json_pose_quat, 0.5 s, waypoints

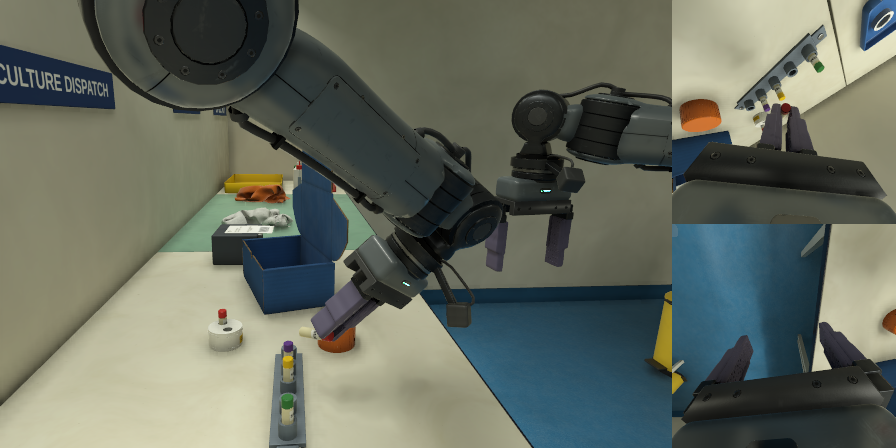R 391 26 147, 0 0 -100, 0 100 0, 94. L 330 345 103, 22 67 -71, -51 70 50, 12. Base. Camera -150 467 346, 94 -25 -23, -26 -97 2
{"right": {"position": [0.391, 0.026, 0.147], "rotation": [0.000, 0.000, -1.000, 0.000], "gripper": 0.094}, "left": {"position": [0.330, 0.345, 0.103], "rotation": [0.200, -0.210, 0.900, 0.325], "gripper": 0.012}, "base": [0.000, 0.000, 0.000]}

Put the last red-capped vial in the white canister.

{"left": {"position": [0.379, 0.368, 0.115], "rotation": [0.052, 0.252, 0.890, 0.377], "gripper": 0.009}}
